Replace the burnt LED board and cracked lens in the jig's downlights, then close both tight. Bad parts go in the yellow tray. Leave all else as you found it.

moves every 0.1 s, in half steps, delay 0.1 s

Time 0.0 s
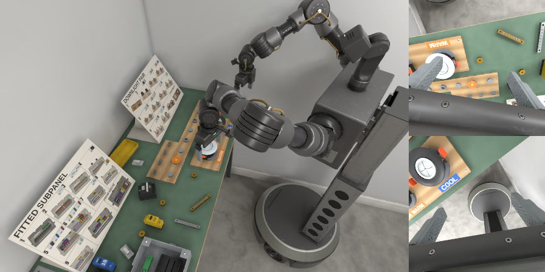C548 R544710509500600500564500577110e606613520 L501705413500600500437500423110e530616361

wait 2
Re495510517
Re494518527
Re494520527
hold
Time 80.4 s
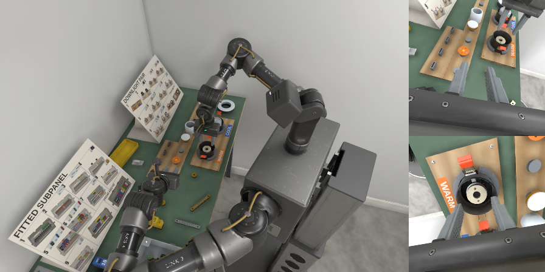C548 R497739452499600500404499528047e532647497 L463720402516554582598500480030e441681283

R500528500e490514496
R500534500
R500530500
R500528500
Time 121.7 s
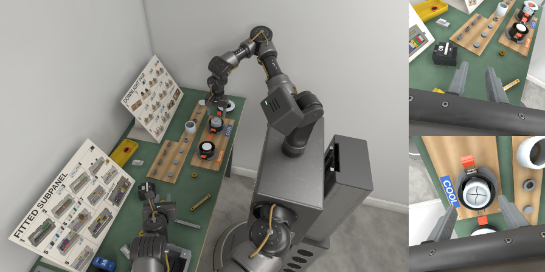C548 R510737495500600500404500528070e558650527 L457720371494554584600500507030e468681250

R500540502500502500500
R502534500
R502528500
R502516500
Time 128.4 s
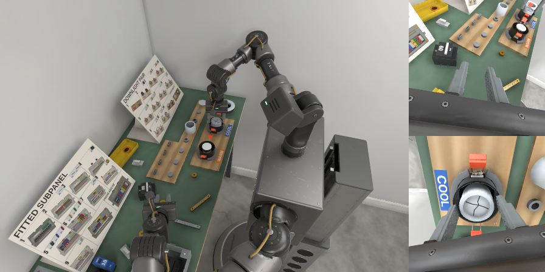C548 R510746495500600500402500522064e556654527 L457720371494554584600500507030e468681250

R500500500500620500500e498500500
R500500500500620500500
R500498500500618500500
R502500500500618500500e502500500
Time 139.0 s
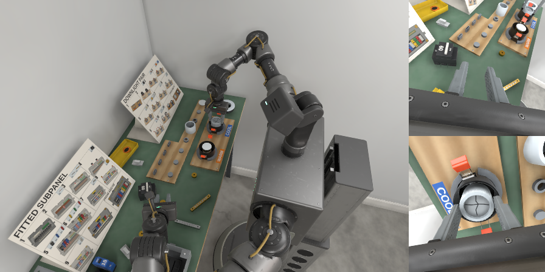C548 R510745495500600500401500514055e556654528 L457720371494554584600500507030e468681250

R500500500500382500500
R500500500500382500500e498496498
R500500500500380500500
R500500500502380500500
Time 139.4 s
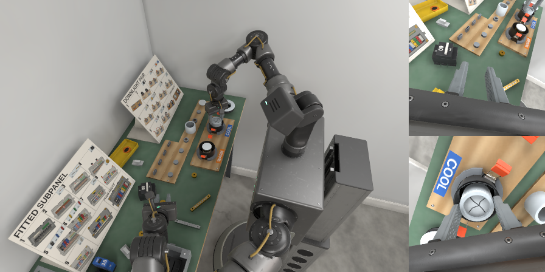C548 R510745495500600500423500436055e556653527 L457720371494554584600500507030e468681250

R500500500502380500500e498498500
R500500500500382500500
R500500500500382500500e500496500
R500500500500380500500
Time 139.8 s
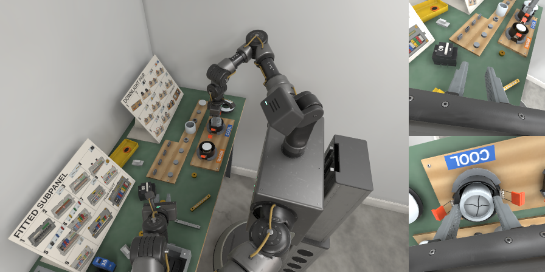C548 R510745495500600500496500400055e556653527 L457720371494554584600500507030e468681250

R500500500500380500500
R500500500500382500500e498498498
R500500500500382500500
R500500500500382500500e498496498
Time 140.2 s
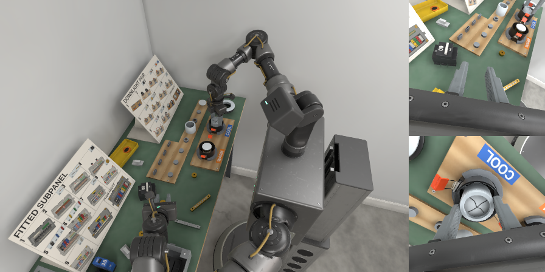C548 R510745495500600500571500430055e556653527 L457720371494554584600500507030e468681250

R500500500500380500500
R500500500500380500500
R500500500500380500500e502496500
R500500500500380500500
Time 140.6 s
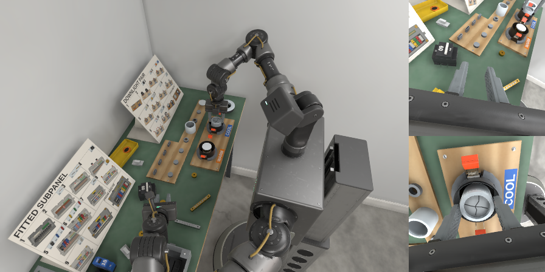C548 R510745495500600501600500506055e556653527 L457720371494554584600500507030e468681250

R500500500500406500500
R500500500500452500500
hold
R500500500500498500500
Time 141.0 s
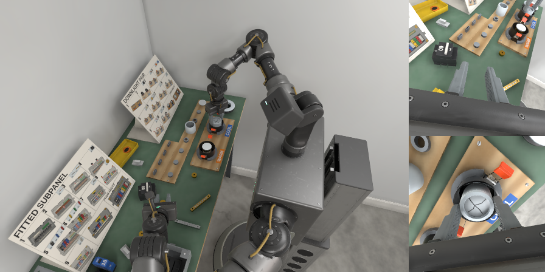C548 R510745495500600501583500556055e556653527 L457720371494554584600500507030e468681250

hold
R500500500500500500510
R500500500500500500508
hold
hold
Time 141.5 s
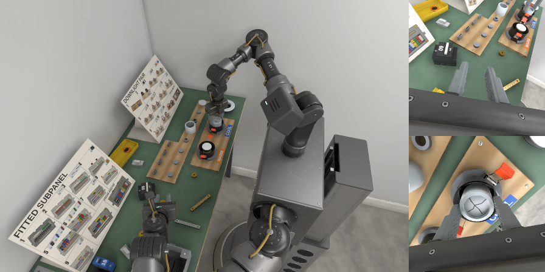C548 R510745495500600500583500556064e556653527 L457720371494554584600500507030e468681250

R500500500500508500500
R500500500500546500500e500496500
R500500500500588500500
R500500500500614500500
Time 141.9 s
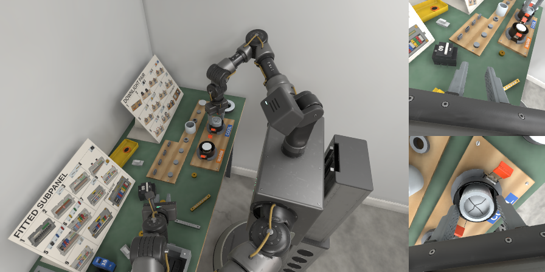C548 R510745495500600500592500538063e556652527 L457720371494554584600500507030e468681250

R500500500500620500500e500502500
R500500500500620502500
R500500500500618502500e504500501
R500500500500618500500
